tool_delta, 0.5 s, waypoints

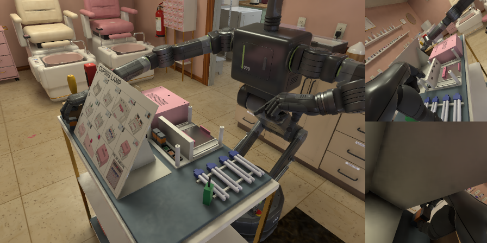R -440 526 848, -38 90 -20, -74 -42 -52, 24, tips 15 27 124, 24 67 125, 6 66 124, -10 40 60, -21 40 54. L 272 374 609, -37 91 20, 80 42 -43, 65, tips 15 9 124, 15 -99 126, 6 -43 74, -10 -40 66, -22 -39 60. Base. Camera 577, 1 53 85, 100 -2 0

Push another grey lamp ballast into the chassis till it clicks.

R499496478500500500485t503527490i498487496m500489495r500501498l500502498 L500500500500500500499t500500500i500497499m500499499r500500500l500500500
